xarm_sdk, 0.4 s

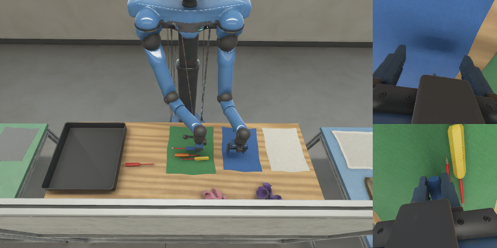R 510 67 65, -1 1 -100, 100 0 -1, 24. L 523 312 59, 0 0 -100, 0 -100 0, 94. Base. Camera 1092 -19 1278, -54 1 -84, 0 100 1
right.set_servo_cartesian([509.6, 67.4, 64.6, -179.6, -0.3, 89.8])
right.set_gripper_position(213)
left.set_servo_cartesian([523.1, 311.7, 58.9, -180.0, 0.0, 0.0])
left.set_gripper_position(850)
base.move(0.0, 0.0, 0.0)

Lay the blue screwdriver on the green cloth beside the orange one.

right.set_servo_cartesian([514.1, 119.9, 39.8, -180.1, -0.3, 89.8])
right.set_gripper_position(0)
left.set_servo_cartesian([523.4, 312.2, 58.7, -180.0, 0.0, 0.0])
base.move(-0.1, 0.0, 0.0)
